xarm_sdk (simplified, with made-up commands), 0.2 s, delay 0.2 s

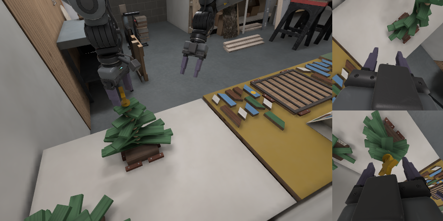R 258 33 364, 0 0 -100, -100 -2 0, 80. L 30 230 343, 55 -12 -82, -20 -98 0, 52. Base. Camera 610 333 696, -66 -26 -70, -31 95 -6
right.set_servo_cartesian([258.2, 33.4, 364.0, 180.0, 0.0, -88.9])
right.set_gripper_position(726)
left.set_servo_cartesian([30.2, 230.1, 343.0, 179.7, -34.5, -11.5])
left.set_gripper_position(471)
base.move(0.0, 0.0, 0.0)

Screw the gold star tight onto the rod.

right.set_servo_cartesian([259.1, 34.0, 364.0, 180.0, 0.0, -40.5])
left.set_servo_cartesian([30.4, 230.2, 343.7, 179.7, -34.5, -11.5])
base.move(-0.2, 0.1, 0.0)
